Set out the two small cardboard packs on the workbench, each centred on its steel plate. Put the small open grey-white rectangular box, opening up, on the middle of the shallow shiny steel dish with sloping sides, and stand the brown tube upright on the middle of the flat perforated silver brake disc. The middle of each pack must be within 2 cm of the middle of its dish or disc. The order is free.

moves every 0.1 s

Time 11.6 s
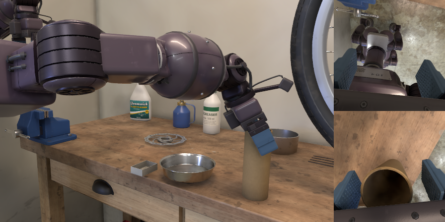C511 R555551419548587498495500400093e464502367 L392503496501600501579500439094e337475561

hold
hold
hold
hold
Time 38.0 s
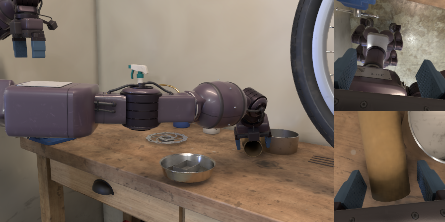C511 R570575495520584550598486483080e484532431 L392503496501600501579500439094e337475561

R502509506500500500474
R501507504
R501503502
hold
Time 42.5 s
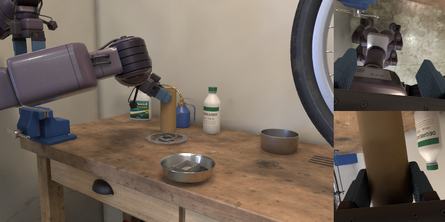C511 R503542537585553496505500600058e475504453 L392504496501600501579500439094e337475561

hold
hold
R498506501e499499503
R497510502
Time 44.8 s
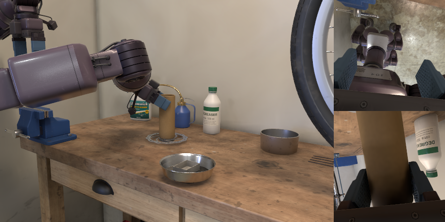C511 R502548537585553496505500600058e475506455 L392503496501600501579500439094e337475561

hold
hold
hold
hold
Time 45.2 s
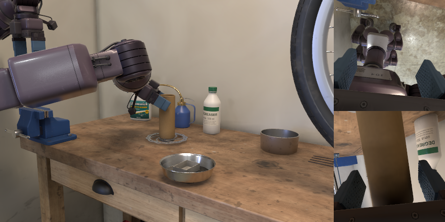C511 R502548537585553496505500600084e475506455 L392503496501600501579500439094e337475561

hold
R498499500500500500510
R493495501
R485490501
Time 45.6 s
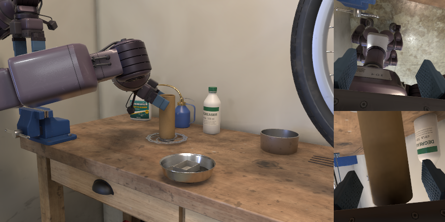C511 R500547537585553496505500600094e475505455 L392503496501600501579500439094e337475561

R474484501
R467480501
R465476502
R469474502
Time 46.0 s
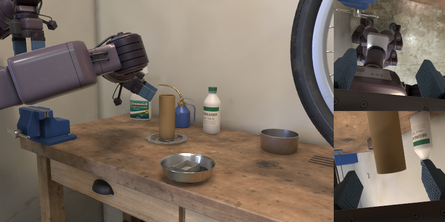C511 R486538538585553496504500600094e473501457 L392503496501600501579500439094e337475561

R479472501e491480506
R489472501e490474502
R495475500e492478500
R498482500e494484499
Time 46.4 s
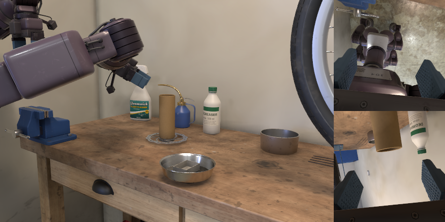C511 R481527538585553496505500600094e470492458 L392503496501600501579500439094e337475561

R500492500e496491501
hold
hold
hold
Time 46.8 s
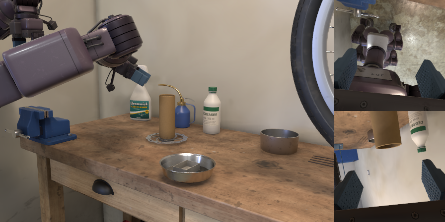C511 R481526538585553496505500600094e469490458 L392503496501600501579500439094e337475561

hold
hold
hold
hold
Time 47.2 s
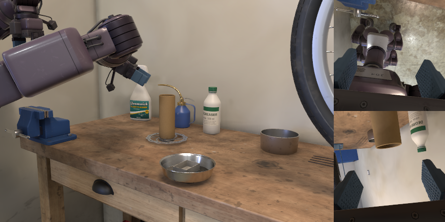C511 R481526538585553496505500600094e469490458 L392503496501600501579500439094e337475561

hold
hold
hold
hold
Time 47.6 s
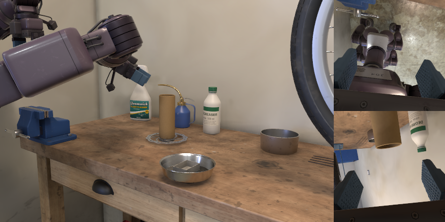C511 R481526538585553496505500600094e469490458 L392503496501600501579500439094e337475561

done
